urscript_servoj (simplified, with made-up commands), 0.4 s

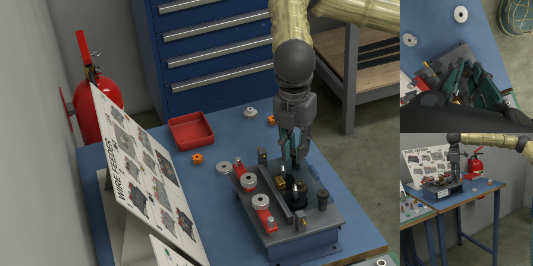R joints 114 46 83 99 -72 -98 -154, 736 -212 130, 0 0 -100, -46 89 0, 20. Torso joints 445. Camera 1400 611 1009, -37 -70 -61, -84 54 -11
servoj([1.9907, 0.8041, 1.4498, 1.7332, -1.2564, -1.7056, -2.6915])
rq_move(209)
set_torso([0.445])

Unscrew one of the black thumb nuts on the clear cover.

servoj([2.0138, 0.8011, 1.4177, 1.7317, -1.2422, -1.6877, -2.3297])
rq_move(181)
